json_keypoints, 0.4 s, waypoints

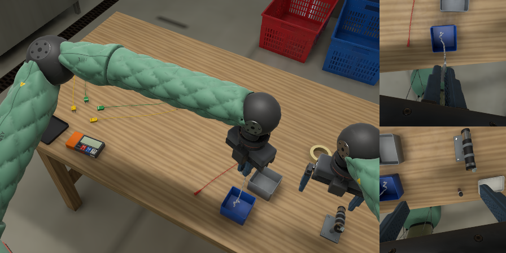R 627 -443 225, 0 0 -100, 0 -100 0, 110. L 600 -237 245, 0 0 -100, -39 -92 0, 8. Camera 104 -300 989, 58 25 -77, 42 -91 2
{"right": {"points": [627.6, -443.0, 345.2, 627.4, -377.8, 225.3, 627.4, -507.8, 225.0]}, "left": {"points": [599.6, -237.2, 365.0, 594.0, -250.0, 245.0, 605.0, -224.2, 245.0]}}

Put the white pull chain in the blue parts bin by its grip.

{"right": {"points": [627.6, -442.8, 344.8, 627.4, -377.7, 224.8, 627.4, -507.7, 224.7]}, "left": {"points": [605.5, -240.0, 202.0, 601.5, -249.5, 82.0, 609.5, -230.8, 82.0]}}
